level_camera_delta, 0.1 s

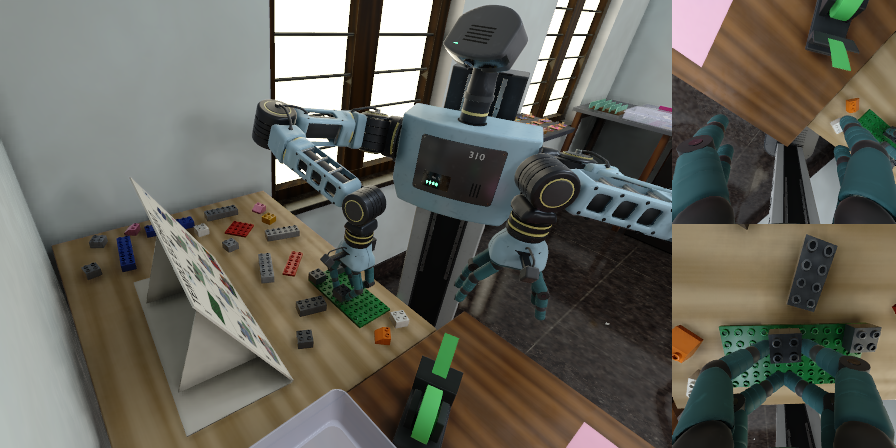R 77 580 659, -4 100 3, -63 -4 78, 25, tips 18 -19 130, 19 22 131, -19 5 126, -19 -5 126. L 319 434 492, 0 100 0, -97 0 25, 112, tips 19 66 131, 19 -66 131, -19 -66 131, -19 66 131. Base. Camera 624, 4 53 85, 100 -8 0

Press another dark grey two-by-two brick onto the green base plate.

R502508500500500499485t500525489i500460478m500480488r500520488 L500500500 B500500500
